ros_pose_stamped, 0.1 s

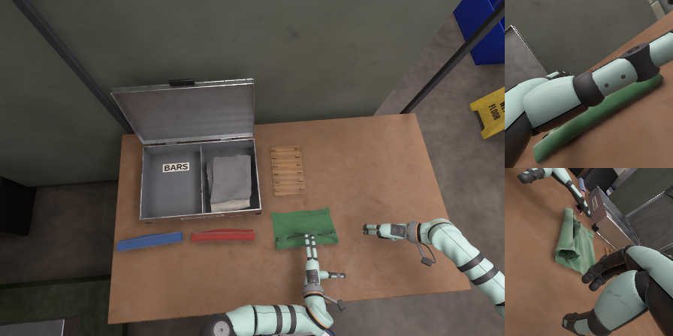R 579 -210 918, 7 20 -98, 34 92 21, 40, tips 12 13 104, 18 66 105, 4 66 105. L 524 -6 874, 44 -20 -87, -90 -9 -43, 81, tips 100 1 42, 23 -120 81, 4 -129 86. Base. Camera 491 205 1891, 34 -4 -94, -9 -100 0
right_pose: {position: {x: 0.5792, y: -0.2105, z: 0.9176}, orientation: {x: 0.174, y: 0.979, z: 0.104, w: 0.018}}
right_gripper: {position: 0.0402}
right_thumb: {thumb_x: 0.0125, thumb_y: 0.0129, thumb_z: 0.1044}
right_index: {index_x: 0.0176, index_y: 0.0657, index_z: 0.1051}
right_middle: {middle_x: 0.0036, middle_y: 0.0657, middle_z: 0.1051}
left_pose: {position: {x: 0.5239, y: -0.0057, z: 0.8738}, orientation: {x: -0.700, y: 0.669, z: -0.236, w: 0.084}}
left_gripper: {position: 0.0806}
left_thumb: {thumb_x: 0.1001, thumb_y: 0.0011, thumb_z: 0.0423}
left_index: {index_x: 0.0226, index_y: -0.1201, index_z: 0.0812}
left_middle: {middle_x: 0.0037, middle_y: -0.1288, middle_z: 0.0861}
base: {forward: 0.0000, left: 0.0000, turn_left: 0.000}

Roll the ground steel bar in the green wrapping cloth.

right_pose: {position: {x: 0.5794, y: -0.2105, z: 0.9173}, orientation: {x: 0.174, y: 0.979, z: 0.104, w: 0.018}}
right_gripper: {position: 0.0404}
right_thumb: {thumb_x: 0.0126, thumb_y: 0.0126, thumb_z: 0.1044}
right_index: {index_x: 0.0175, index_y: 0.0658, index_z: 0.1051}
right_middle: {middle_x: 0.0036, middle_y: 0.0658, middle_z: 0.1050}
left_pose: {position: {x: 0.5240, y: -0.0065, z: 0.8712}, orientation: {x: -0.701, y: 0.666, z: -0.240, w: 0.087}}
left_thumb: {thumb_x: 0.1030, thumb_y: -0.0021, thumb_z: 0.0291}
left_index: {index_x: 0.0227, index_y: -0.1201, index_z: 0.0811}
left_middle: {middle_x: 0.0037, middle_y: -0.1304, middle_z: 0.0836}
